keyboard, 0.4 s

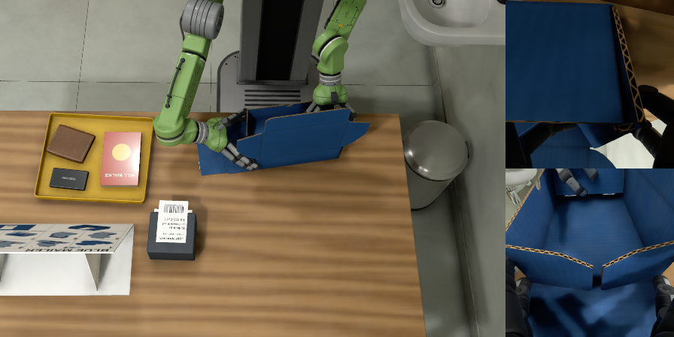R 58 1553 762, 87 47 13, 14 0 -99, 126, tips 19 -81 143, 18 93 135, -18 82 143, -18 -79 145. L 288 1544 791, 10 81 -58, 99 0 17, 53, tips 19 29 130, 18 -40 139, -18 -21 131, -18 35 134. Base. Camera 2399, 4 92 40, 100 -4 0

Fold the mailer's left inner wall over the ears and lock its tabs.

L> d3 f6 w1 x8 thumb 0 -7 0 middle 0 -3 -1
